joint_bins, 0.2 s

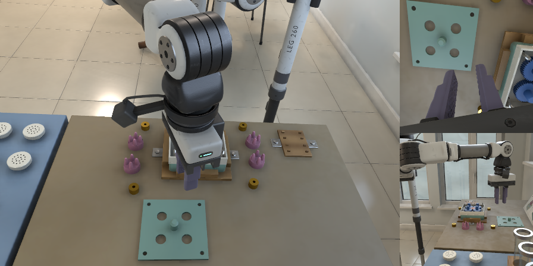R joints 41 104 -88 92 -75 91 -79, 773 60 94, -1 1 -100, -75 -66 0, 25. Torso joints 515. Base. Camera 1074 155 489, -70 -19 -69, -33 94 8

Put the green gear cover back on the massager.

116 122 117 104 122 122 155 58 128 128 128 128
